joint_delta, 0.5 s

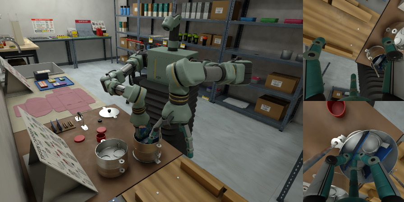R joints 78 -3 -79 76 -139 125 139, 452 100 950, -16 0 -99, 23 97 -4, 0, tips 0 -9 146, 5 4 146, -6 4 146. L joints 111 43 -104 73 -115 116 -62, 574 337 1109, 0 0 -100, 62 -79 0, 142, tips 0 81 147, 70 -41 147, -71 -41 147. Torso joints 399. Base. Camera 1037 555 1499, -74 -51 -43, -58 81 4

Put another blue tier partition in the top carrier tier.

R501500500498500499498503t500497500i502501500m498501500 L483479511508503486520499t500499500i500500500m500500500 B500500500
